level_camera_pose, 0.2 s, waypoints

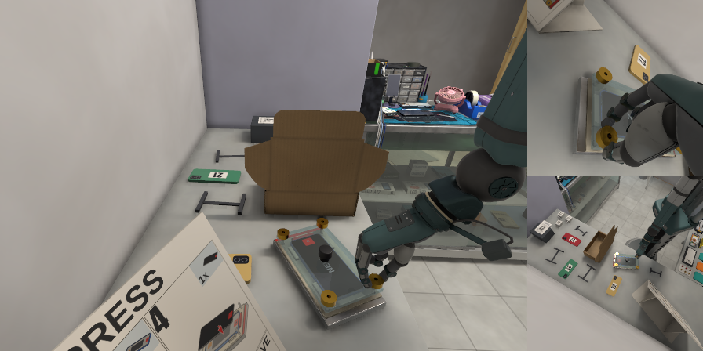R 198 400 355, 0 100 0, -99 0 15, 4, tips 6 33 125, 24 61 126, 7 44 71. Base. Camera 452, 0 49 87, 100 -1 0
R549600339500600500401500515004t500500500i500500500m500500500 B500500500

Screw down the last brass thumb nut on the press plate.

R550600339500600500401500515000t512512496i494488495
